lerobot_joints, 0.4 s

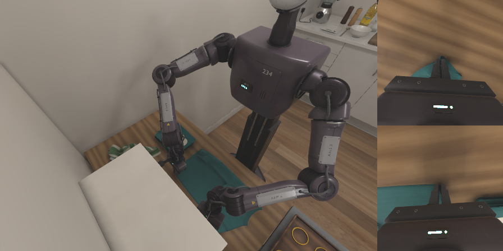R joints 72 27 -112 82 -55 -17 146, 482 -128 821, 11 -1 -99, -4 -100 0, 6. L joints 31 30 -51 80 -44 -58 103, 560 170 835, 39 9 -92, 24 -97 0, 2. Torso joints 844. Base. Camera 712 280 1725, -42 -51 -75, -75 66 -3
{"right_j1.pos": 72.3, "right_j2.pos": 26.8, "right_j3.pos": -111.6, "right_j4.pos": 81.8, "right_j5.pos": -54.7, "right_j6.pos": -17.3, "right_j7.pos": 146.4, "right_grip.pos": 5, "left_j1.pos": 31.3, "left_j2.pos": 30.2, "left_j3.pos": -51.0, "left_j4.pos": 80.1, "left_j5.pos": -43.7, "left_j6.pos": -57.5, "left_j7.pos": 102.8, "left_grip.pos": 2, "t1.pos": 844.1, "forward.pos": 0.0, "left.pos": 0.0, "turn_left.pos": 0.0}

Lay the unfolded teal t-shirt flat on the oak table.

{"right_j1.pos": 72.8, "right_j2.pos": 30.5, "right_j3.pos": -112.3, "right_j4.pos": 90.6, "right_j5.pos": -52.6, "right_j6.pos": -25.5, "right_j7.pos": 149.2, "right_grip.pos": 6, "left_j1.pos": 28.2, "left_j2.pos": 36.6, "left_j3.pos": -51.2, "left_j4.pos": 93.0, "left_j5.pos": -46.3, "left_j6.pos": -60.3, "left_j7.pos": 107.0, "left_grip.pos": 0, "t1.pos": 843.7, "forward.pos": 0.0, "left.pos": -0.1, "turn_left.pos": 0.0}
